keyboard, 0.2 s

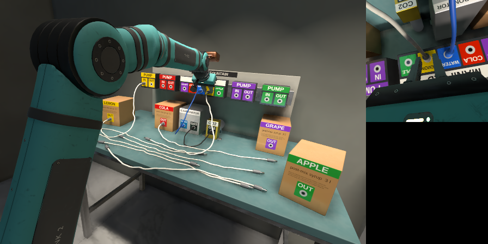R 144 138 985, 36 63 69, -88 0 47, 26. Base. Camera 1198, 2 31 95, 100 -6 0

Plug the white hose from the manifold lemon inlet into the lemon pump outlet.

> a22 r11 s22 q4
